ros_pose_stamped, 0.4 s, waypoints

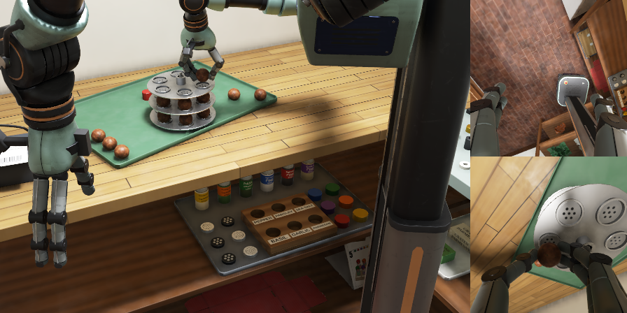R 364 -450 1006, -4 -24 -97, 98 -17 0, 28, tips 0 -23 145, 12 21 146, -12 22 147. L 419 367 1152, 0 0 -100, 0 -100 0, 126, tips 0 75 145, 12 -74 147, -12 -74 147. Base. Camera 143 951 1620, 8 -85 -52, -100 -9 -1
right_pose: {position: {x: 0.3635, y: -0.4504, z: 1.0062}, orientation: {x: 0.760, y: 0.638, z: -0.094, w: 0.080}}
right_gripper: {position: 0.0275}
right_thumb: {thumb_x: 0.0000, thumb_y: -0.0230, thumb_z: 0.1450}
right_index: {index_x: 0.0115, index_y: 0.0213, index_z: 0.1463}
right_middle: {middle_x: -0.0115, middle_y: 0.0219, middle_z: 0.1466}
left_pose: {position: {x: 0.4188, y: 0.3666, z: 1.1525}, orientation: {x: 1.000, y: 0.000, z: -0.001, w: 0.001}}
left_gripper: {position: 0.1261}
left_thumb: {thumb_x: 0.0000, thumb_y: 0.0751, thumb_z: 0.1454}
left_index: {index_x: 0.0115, index_y: -0.0741, index_z: 0.1465}
left_middle: {middle_x: -0.0115, middle_y: -0.0741, middle_z: 0.1465}
base: {forward: 0.0000, left: 0.0000, turn_left: 0.000}

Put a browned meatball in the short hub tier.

right_pose: {position: {x: 0.3644, y: -0.4501, z: 0.9968}, orientation: {x: 0.760, y: 0.639, z: -0.094, w: 0.080}}
right_gripper: {position: 0.0127}
right_thumb: {thumb_x: 0.0000, thumb_y: -0.0153, thumb_z: 0.1429}
right_index: {index_x: 0.0115, index_y: 0.0175, index_z: 0.1453}
right_middle: {middle_x: -0.0115, middle_y: 0.0157, middle_z: 0.1446}
left_pose: {position: {x: 0.4184, y: 0.3658, z: 1.1529}, orientation: {x: 1.000, y: 0.000, z: 0.000, w: 0.001}}
